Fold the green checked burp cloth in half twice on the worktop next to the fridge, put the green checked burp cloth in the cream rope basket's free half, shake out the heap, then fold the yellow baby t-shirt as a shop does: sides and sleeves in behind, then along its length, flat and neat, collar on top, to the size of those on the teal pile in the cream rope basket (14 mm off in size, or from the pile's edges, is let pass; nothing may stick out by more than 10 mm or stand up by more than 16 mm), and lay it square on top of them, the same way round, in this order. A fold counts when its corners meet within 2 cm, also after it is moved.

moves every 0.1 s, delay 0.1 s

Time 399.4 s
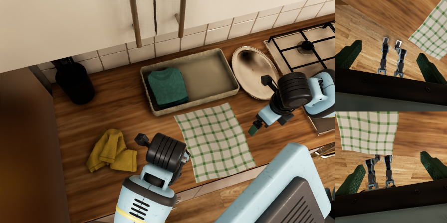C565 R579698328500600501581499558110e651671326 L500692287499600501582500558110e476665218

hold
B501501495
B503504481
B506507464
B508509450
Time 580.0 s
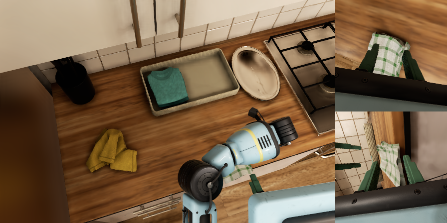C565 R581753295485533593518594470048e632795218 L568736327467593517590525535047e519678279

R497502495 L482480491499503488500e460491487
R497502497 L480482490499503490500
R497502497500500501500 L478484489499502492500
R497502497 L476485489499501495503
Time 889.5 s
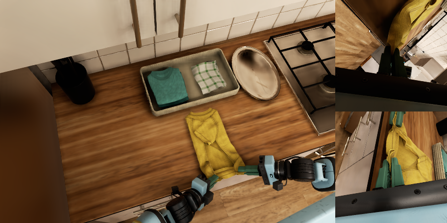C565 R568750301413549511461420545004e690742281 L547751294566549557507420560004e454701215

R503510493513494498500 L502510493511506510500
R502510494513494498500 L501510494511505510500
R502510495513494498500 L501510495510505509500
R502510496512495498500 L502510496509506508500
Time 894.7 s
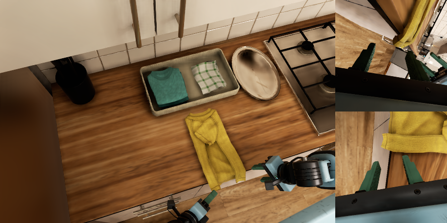C565 R583741296466592519441464572045e672720294 L542759279564548560535412533061e448711201

R491495506494516496500
R489496507494516496500e479488505
R488497507495517496497e480481504
R487497506495517496500e481478503
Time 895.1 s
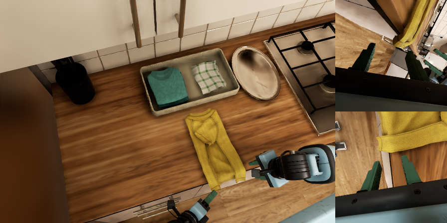C565 R578739300478596517462476589038e663716297 L542759279564548560535412533061e448711201

R486496506494516496500e479478502
R485497506494516496500e477485502
R485498506494516496497e477486501
R485498504494516496500e478482499
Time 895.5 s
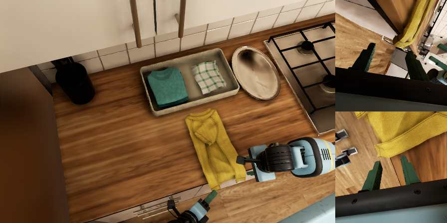C565 R572738302489599512485486598035e654708298 L542760279564548560535412533061e448711201

R485496504495516497500e479480498
R485498503495517496500e479486497 L500500500
R487500502494517496497
R488499500495516497500
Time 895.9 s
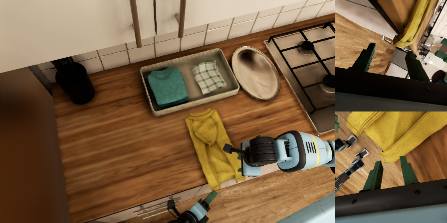C565 R565736304497600505509495599032e644701297 L542759279564548560535412533061e448712201

R489502499495516497500e484495498
R489500499498517499500e486492497
R489500499500518500500e490493497
R489502500500518500500e490499498
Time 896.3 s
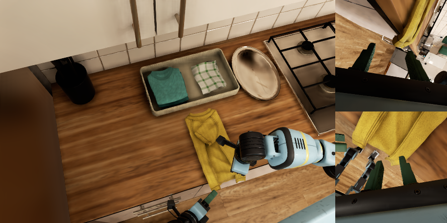C565 R560737303501600500534500594032e636698296 L542759279564548560535412533061e448711201

R488501499500518500497e488501498
R489503499500518500497e489500498
R489504499500517500500e489500498
R489504499501517500500e491498497
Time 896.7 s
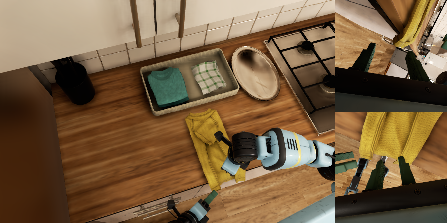C565 R556738303501600500559500581029e631698295 L542759279564548560535412533061e448711201

R489505498501518500500e490501498
R490505498500518500500e490503498
R490506499500517500500e492502498
R491508499500517500500e493503499
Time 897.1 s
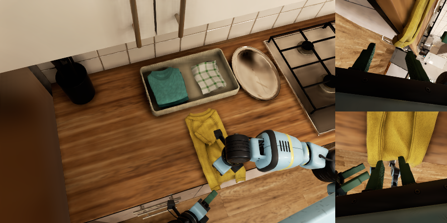C565 R551740302501600500578499562029e627698294 L542759279564548560535412533061e448711201

R491508499500518500500e493502498
R492509498500518500500
R493509498501517500500
R495512499501513500500
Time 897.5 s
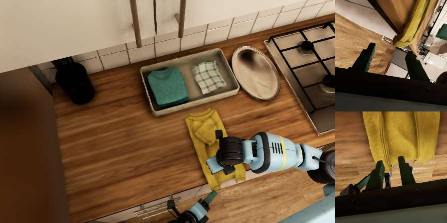C565 R547744302501600500592499539029e623699293 L542759279564548560535412533061e448711201

R496514499500508500500
R497515499
R498513499
R500508499
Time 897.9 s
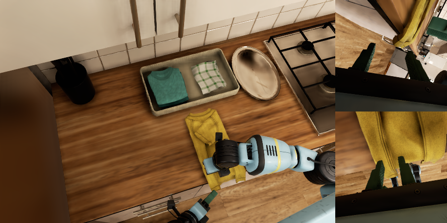C565 R545750301501600500596499529029e622702293 L542759279564548560535412533061e448711201

hold
hold
hold
R499502500
R499505500
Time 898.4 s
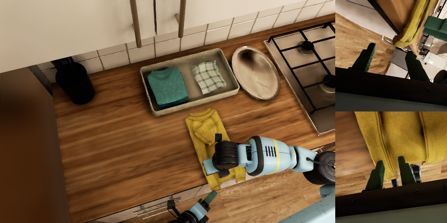C565 R546751301501600500596499529029e622703293 L542759279564548560535412533061e448711201

R499508500501500499500
R499510500501500498500
R499510500501500498500
R500508501501500498500
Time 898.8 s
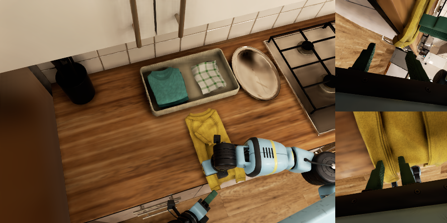C565 R545754301502600501596498529029e621705293 L542759279564548560535412533061e448711201

R500506500
R500505499500500499500
hold
hold
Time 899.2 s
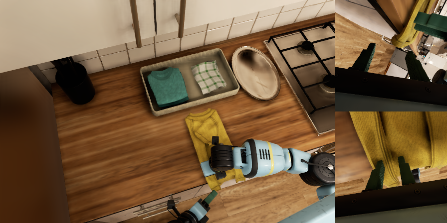C565 R545757301504600502596496529029e620706292 L542759279564548560535412533061e448711201

hold
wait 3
R500501500
hold
R500502500
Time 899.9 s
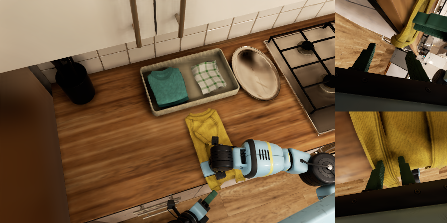C565 R545757301505600502596495529029e619706292 L542759279564548560535412533061e448711201

hold
R500502500500500500495
R499501500
R498501500500500500492
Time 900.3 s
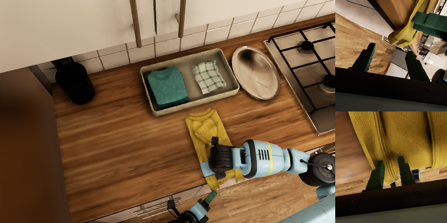C565 R545758301504600501596495529024e619707292 L542759279564548560535412533061e448711201

R497501500
R498501500500500500494
R498501499
R498501499500500500496
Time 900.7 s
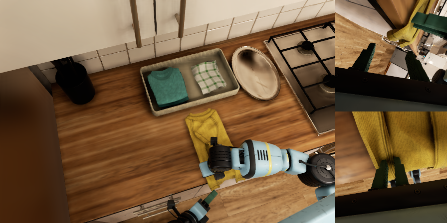C565 R544758301504600501596495529014e619707292 L542759279564548560535412533061e448711201

R498501499
R498501500500500500497
R497501499
R497501499500500499497
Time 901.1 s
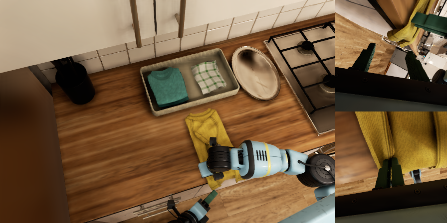C565 R543758300504600501596496529005e618707292 L542759279564548560535412533061e448711201

hold
R498501500500500500500
hold
hold
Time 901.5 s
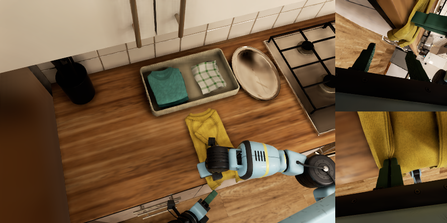C565 R542758300505600501596495529003e616707291 L542759279564548560535412533061e448711201

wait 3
R500499500500500501500
R500497500
R501496500499500502500
R503495500499500503500
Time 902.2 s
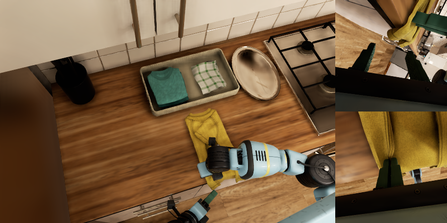C565 R542757300504600501596496529003e617707291 L542759279564548560535412533061e448711201

R504495500498500505500
R505496501498500506500
R506498501498500506500
R507499501498501506500
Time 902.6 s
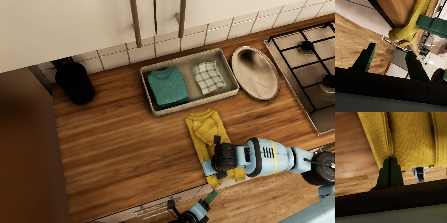C565 R544755300497600499596503529003e622707293 L542759279564548560535412533061e448711201

R506500501498501506500
R506500501498500506500
R506501501498500507500
R506501501498500506500
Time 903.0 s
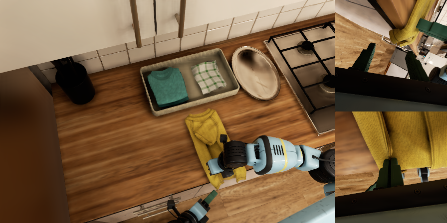C565 R547755301487599496595514528003e630709296 L542759279564548560535412533061e448711201

R505502501498500506500
R504502501498500505500
R503502501499500504500
R502501500
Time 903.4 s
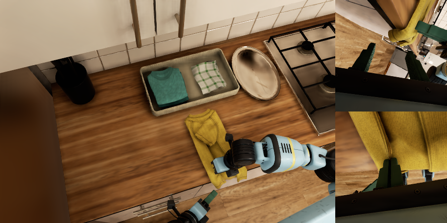C565 R549756301478597493593523528003e637712297 L542759279564548560535412533061e448711201

R501501499499500501500
hold
R500500501
hold
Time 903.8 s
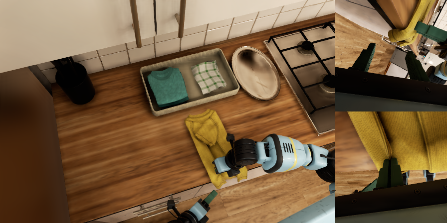C565 R549756301477597493593524528003e638713297 L542759279564548560535412533061e448711201

hold
R500497500
R499493500501500500500
R499490500
